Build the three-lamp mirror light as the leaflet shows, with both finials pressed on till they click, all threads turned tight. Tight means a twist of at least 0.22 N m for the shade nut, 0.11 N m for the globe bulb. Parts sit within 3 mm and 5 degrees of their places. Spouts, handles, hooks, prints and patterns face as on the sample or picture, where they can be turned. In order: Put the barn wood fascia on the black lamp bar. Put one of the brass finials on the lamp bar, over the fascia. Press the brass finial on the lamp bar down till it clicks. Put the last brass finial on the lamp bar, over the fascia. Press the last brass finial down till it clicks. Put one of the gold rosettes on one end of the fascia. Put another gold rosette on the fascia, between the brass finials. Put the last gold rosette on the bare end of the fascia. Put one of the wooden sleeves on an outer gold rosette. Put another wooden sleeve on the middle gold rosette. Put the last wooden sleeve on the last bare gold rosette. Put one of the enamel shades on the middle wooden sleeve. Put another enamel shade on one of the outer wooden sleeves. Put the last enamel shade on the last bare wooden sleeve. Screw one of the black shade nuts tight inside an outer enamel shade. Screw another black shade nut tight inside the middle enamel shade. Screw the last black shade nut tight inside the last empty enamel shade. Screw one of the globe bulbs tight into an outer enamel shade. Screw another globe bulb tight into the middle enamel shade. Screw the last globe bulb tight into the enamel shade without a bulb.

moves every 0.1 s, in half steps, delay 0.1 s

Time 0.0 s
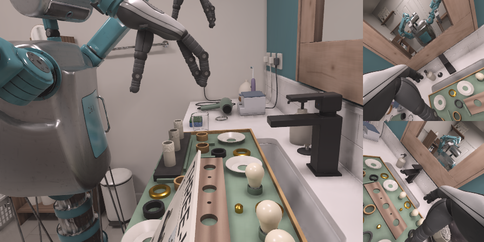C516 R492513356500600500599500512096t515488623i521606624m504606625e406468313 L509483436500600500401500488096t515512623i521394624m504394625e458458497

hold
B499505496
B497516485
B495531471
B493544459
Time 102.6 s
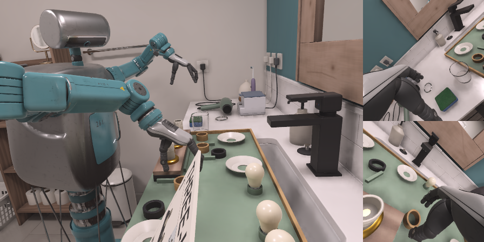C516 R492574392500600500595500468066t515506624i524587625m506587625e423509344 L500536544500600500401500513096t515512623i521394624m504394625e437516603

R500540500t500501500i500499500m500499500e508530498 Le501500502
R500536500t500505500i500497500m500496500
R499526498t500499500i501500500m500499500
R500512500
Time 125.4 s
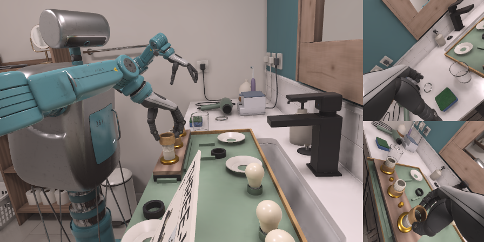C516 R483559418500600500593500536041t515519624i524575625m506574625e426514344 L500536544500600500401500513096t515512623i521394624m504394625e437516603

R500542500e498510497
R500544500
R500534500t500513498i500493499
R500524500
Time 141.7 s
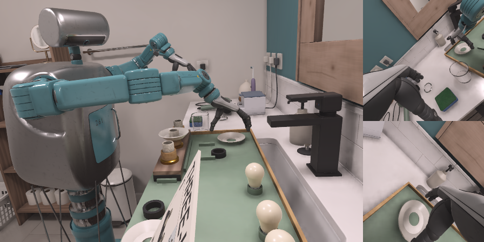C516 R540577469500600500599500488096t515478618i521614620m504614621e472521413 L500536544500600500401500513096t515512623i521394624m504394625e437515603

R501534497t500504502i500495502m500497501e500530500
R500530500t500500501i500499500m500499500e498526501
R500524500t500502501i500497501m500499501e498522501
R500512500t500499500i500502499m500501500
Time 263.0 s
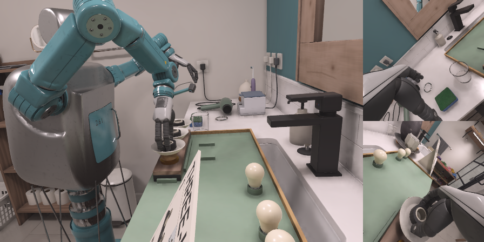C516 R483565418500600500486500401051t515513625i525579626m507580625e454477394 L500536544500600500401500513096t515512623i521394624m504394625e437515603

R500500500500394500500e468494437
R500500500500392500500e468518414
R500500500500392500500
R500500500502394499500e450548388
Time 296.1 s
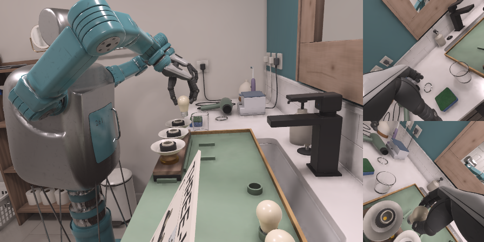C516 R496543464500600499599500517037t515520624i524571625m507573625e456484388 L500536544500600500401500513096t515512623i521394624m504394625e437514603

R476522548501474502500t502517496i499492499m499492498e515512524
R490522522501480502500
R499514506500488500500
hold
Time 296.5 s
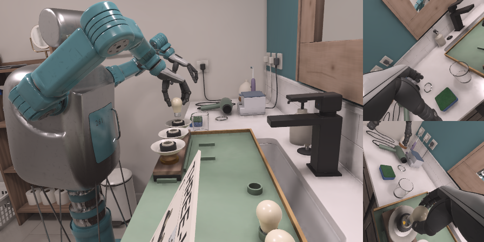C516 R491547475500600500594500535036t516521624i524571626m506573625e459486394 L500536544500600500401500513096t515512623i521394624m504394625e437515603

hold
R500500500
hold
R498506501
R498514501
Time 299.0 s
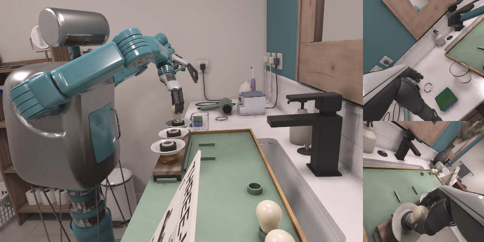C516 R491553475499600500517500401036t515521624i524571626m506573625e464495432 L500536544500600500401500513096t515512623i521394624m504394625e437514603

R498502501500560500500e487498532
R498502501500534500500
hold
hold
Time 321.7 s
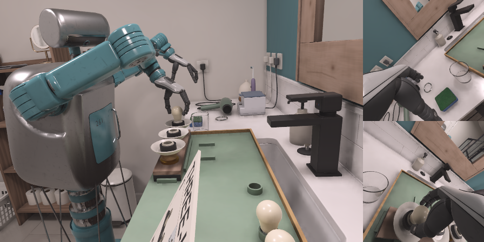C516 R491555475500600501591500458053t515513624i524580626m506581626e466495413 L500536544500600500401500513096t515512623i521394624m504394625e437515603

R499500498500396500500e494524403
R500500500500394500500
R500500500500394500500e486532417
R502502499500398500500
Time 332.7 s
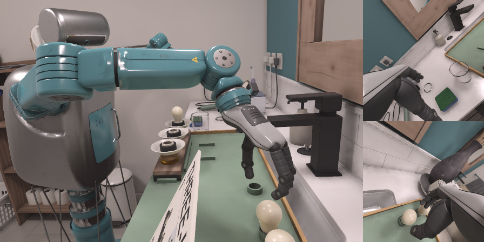C516 R530560343499600500542500409056t515511624i524582625m507583626e447506359 L500536544500600500401500513096t515512623i521394624m504394625e437515603

R501512502
hold
hold
R500500500
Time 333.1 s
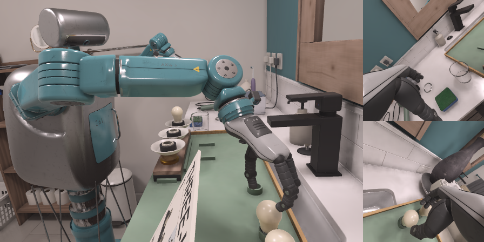C516 R531563342500600500543500410056t515511624i524582625m507583626e447508359 L500536544500600500401500513096t515512623i521394624m504394625e437515603

R501506502e502494503
R504516502501498502500
R505528504
R504542502
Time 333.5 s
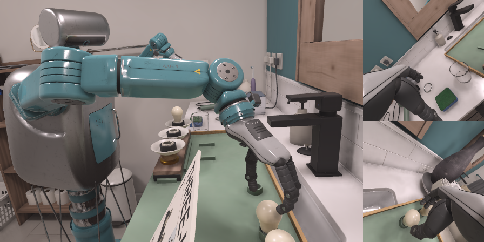C516 R531566343499600500544500410056t515511624i524582625m507583626e447507360 L500536544500600500401500513096t515512623i521394624m504394625e437515603

R503542501
R500532500
R500518500
hold
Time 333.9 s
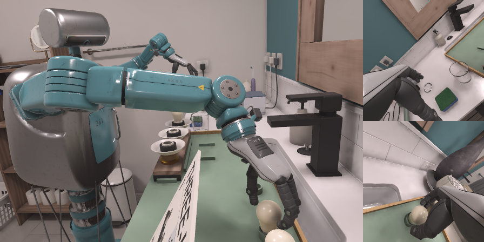C516 R532573343499600500544500410056t515511624i524582625m507583626e449511360 L500536544500600500401500513096t515512623i521394624m504394625e437515603

R500502500
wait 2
Rt501506500i500495500m500494500
hold
Ri500495500m500494499
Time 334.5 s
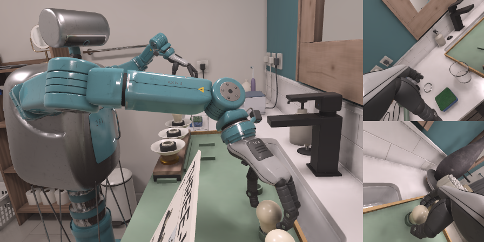C516 R532574343499600500544500410050t515514624i524579626m507580626e449512360 L500536544500600500401500513096t515512623i521394624m504394625e437515603

Rt500504500i500495500m500494499
Rt500504500i500495500m500495500
Ri500495500m500495500
Rt500499500i500498500m499500500
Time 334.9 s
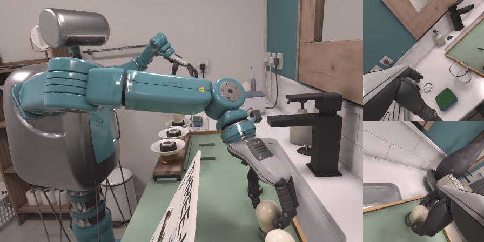C516 R532574343499600500544500410040t515518624i524574626m507573625e449512360 L500536544500600500401500513096t515512623i521394624m504394625e437515603

Rt500506499i500497499m499498499
Rt501513498i499495499m500495499
Rt501518497i499492499m500493498
R500492500m500493498
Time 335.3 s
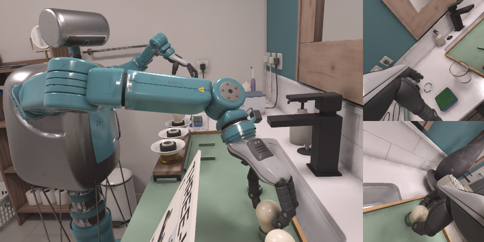C516 R532574343499600500544500410038t515520624i524573625m506572625e449512360 L500536544500600500401500513096t515512623i521394624m504394625e437515603

R500480500t501517497i499490498m500491498
R500456500
R500430500
R500416500e494462506
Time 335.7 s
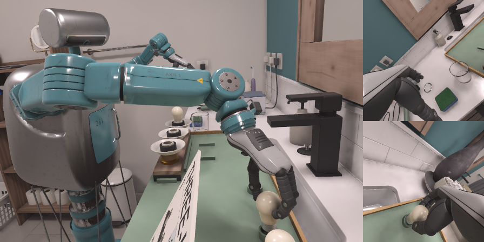C516 R532567343499600500544500410037t515520624i524572626m506571625e448510360 L500536544500600500401500513096t515512623i521394624m504394625e437515603

R500414500e498462508
R496426512500490500500e487464501
R486444534500476500500e472472485 L500502500
R474462561500470500500e461478475
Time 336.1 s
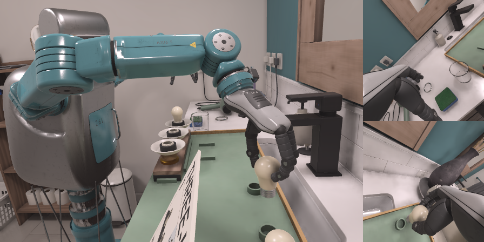C516 R531551345500600500548500412037t515520624i524572626m507571625e446502360 L500536544500600500401500513096t515512623i521394624m504394625e437515603

R463476584500472500500e462480476
R457486597500472500500e467484481
R455494603501472502500e473486486
R457496602501472502500
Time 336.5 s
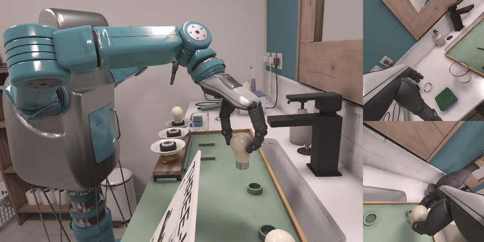C516 R523546363500600499566499425037t515520624i524572626m507571625e438498355 L500536544500600500401500513096t515512623i521394624m504394625e437515603

R455496603501470502500
R455496603503468501500
R455496603503468501500
R455496603501470502500e501482509
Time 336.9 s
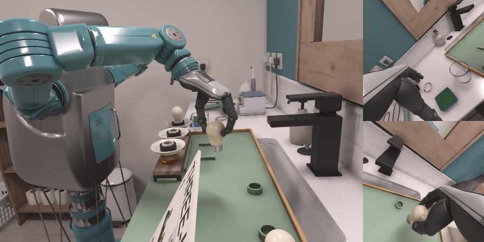C516 R514545385500600500581499441037t515520624i524572626m507571625e435496354 L500536544500600500401500513096t515512623i521394624m504394625e437515603

R456496604501470502500e508478516
R456494604501470502500e512478519
R455494603501468502500e515480521
R456494600501468502500e518480526
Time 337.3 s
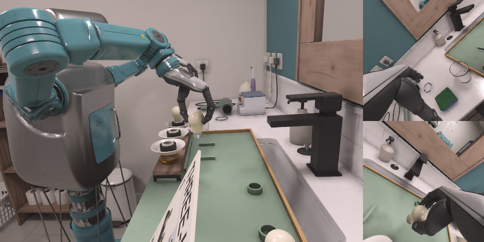C516 R504544407500600499592500461037t515520624i524572626m507571625e436492357 L500536544500600500401500513096t515512623i521394624m504394625e437515603

R457496602503468501500e522480531
R457496602503470501500
R455496603501474502500
R457502597500474500500
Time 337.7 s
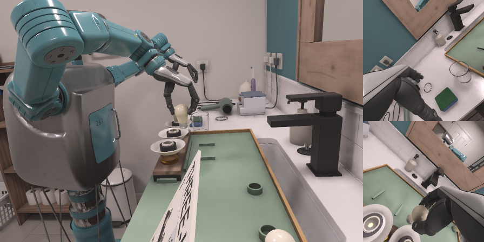C516 R495543428500600500599500483037t515520624i524572626m507571625e441488363 L500536544500600500401500513096t515512623i521394624m504394625e437515603

R461510590500472500500e531486547
R470518570501472502500e523492533
R483524541501476502500
R493520516502484499500
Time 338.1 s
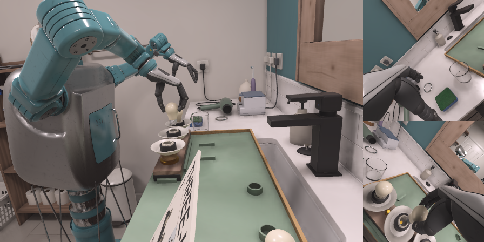C516 R487545445500600499600500503037t515520624i524572626m507571625e447484373 L500536544500600500401500513096t515512623i521394624m504394625e437515603

R498510504502492499500
Rt502518496m499492497
hold
hold
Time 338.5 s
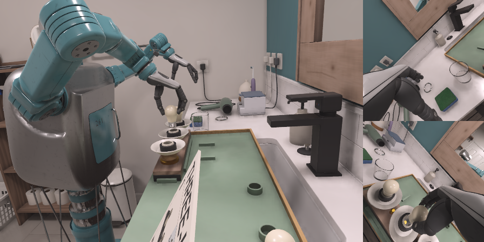C516 R487547447500600500600500508037t515520624i524572626m506571625e448486373 L500536544500600500401500513096t515512623i521394624m504394625e437515603

R502504496
R502510496
R502512496
R501514497
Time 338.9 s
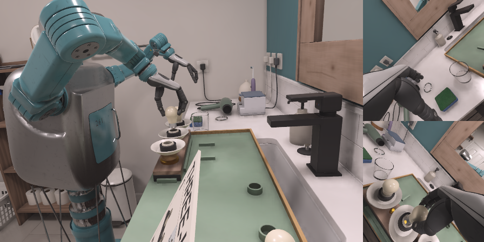C516 R487549446500600500600500508037t516520624i524572626m506571625e449486373 L500536544500600500401500513096t515512623i521394624m504394625e437515603

R499514498
R500514500
R500512500
R500512500
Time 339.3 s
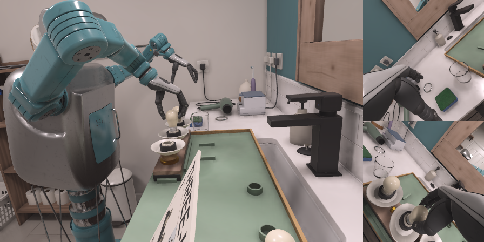C516 R487552446500600500600500508037t516520624i524572626m506571625e450488373 L500536544500600500401500513096t515512623i521394624m504394625e437515603

hold
hold
hold
R501502497500528500500
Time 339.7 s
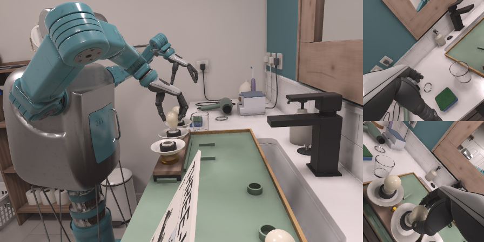C516 R487553446500600500600500508037t516520624i524572626m506571625e450489373 L500536544500600500401500513096t515512623i521394624m504394625e437515603

R502502499500558500500e520474556
R500502500498582501500t499517496
R500502500498596501500
R500502500500602500500e528484595
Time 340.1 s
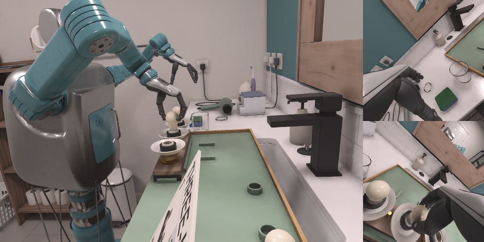C516 R487553446499600500593501464037t516520624i524572625m506571625e454485383 L500536544500600500401500513096t515512623i521394624m504394625e437515603

R500502500499602498500
R500502500499602498500
R502502499498602501500e507490576
R502502499498602501500e495478576
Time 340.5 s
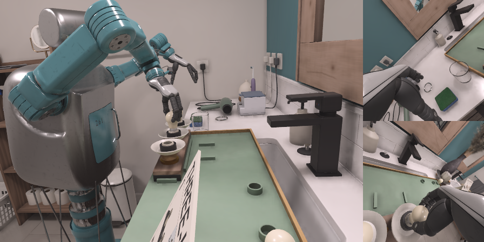C516 R487553446500600500543500410037t515519624i524571625m506571625e459483401 L500536544500600500401500513096t515512623i521394624m504394625e437515603

R501502502499602498500e497488563
R500502500499602498500e495492557
R500502500500598500500e473468578
R500502500500584500500e460460588
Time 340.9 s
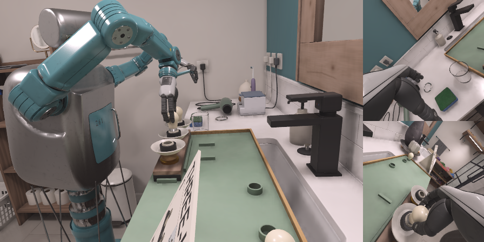C516 R487553446499600500469499405037t514519624i524571625m506571625e458480415 L500536544500600500401500513096t515512623i521394624m504394625e437515603

R503502501501566497500e465474576
R503500501502538499500
Rt503518496m501493498e495498515
hold
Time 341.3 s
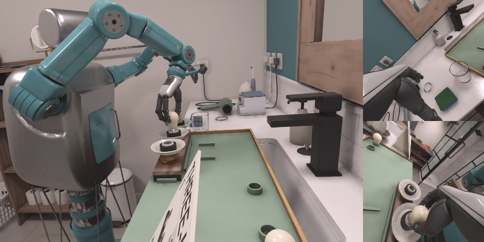C516 R487553446500600500434500425037t514520624i524571625m506571625e452475429 L500536544500600500401500513096t515512623i521394624m504394625e437515603

hold
R502502499500494500500t503513498i499493499m500494499
R502502499500488500500t501504500i500498500m500498500e502500492
R502500499500478500500t499499500i500501500m500501500e505500485
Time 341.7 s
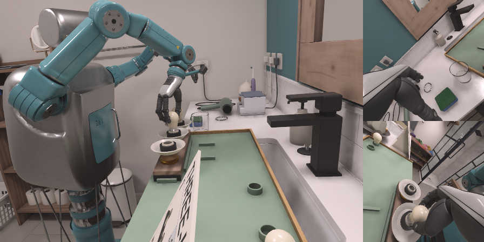C516 R487553446499600500436500423037t514520624i524572626m506572625e452474429 L500536544500600500401500513096t515512623i521394624m504394625e437515603

R502502499500468500500t499499500e505500478
R502502499500448500500t500498500i500502500m500502500e508500467
R500502500500430500500t500498500i500502500m500502500e513504452
R500500500500412500500t500495500i500506500m500506500e519512432
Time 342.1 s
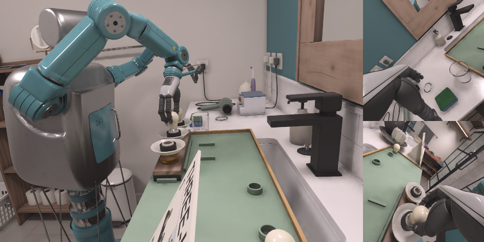C516 R487553446499600500461499408042t514517624i524574626m506574625e453474425 L500536544500600500401500513096t515512623i521394624m504394625e437515603

R500500500502400499500t501495500i500506500m500506500e512508432
R501500502502394499500t501497500e500500432
R501498502500394500500
R500498500500394500500t501500500
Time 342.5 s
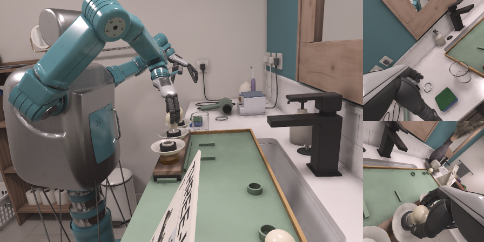C516 R487553446500600500533500406052t514513624i524580626m506580625e455476411 L500536544500600500401500513096t515512623i521394624m504394625e437515603

R500498500500394500500
R500500500502392499500e477500409
R500502500502392499500
R499500498500394500500
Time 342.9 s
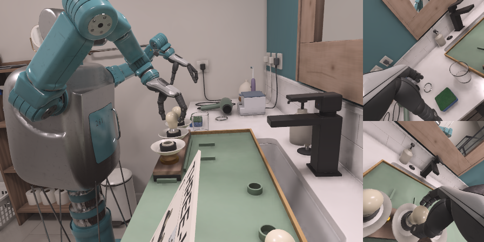C516 R487553447500600500591500458052t515513624i524580626m506580625e451475394 L500536544500600500401500513096t515512623i521394624m504394625e437515603

R501500497500394500500e470540394
R502500499500396500500
R500500500500398500500
R502500499500406500500
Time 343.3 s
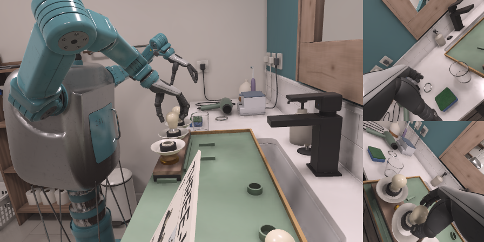C516 R487553447500600500594500533052t515513624i524580626m506580625e445482372 L500536544500600500401500513096t515512623i521394624m504394625e437515603

R503500498500416500500
R502500499500420500500
R501500502500416500500e520578476
R501500502500414500500e534604486
